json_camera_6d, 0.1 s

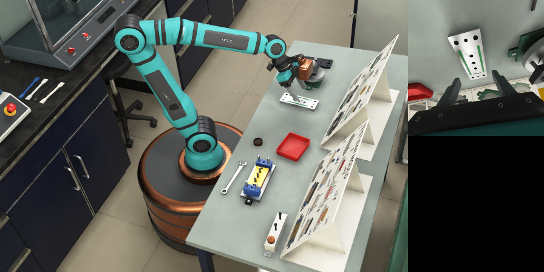R 387 -179 2000, 53 75 40, 49 -65 57, 71. Camera 1370, -13 -71 -69
{"arm": {"position": [0.387, -0.179, 2.000], "rotation": [-0.689, 0.110, 0.716, 0.493, -0.653, 0.575], "gripper": 0.071}}

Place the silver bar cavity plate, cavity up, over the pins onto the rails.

{"arm": {"position": [0.387, -0.178, 2.000], "rotation": [-0.693, 0.114, 0.712, 0.488, -0.653, 0.579], "gripper": 0.071}}
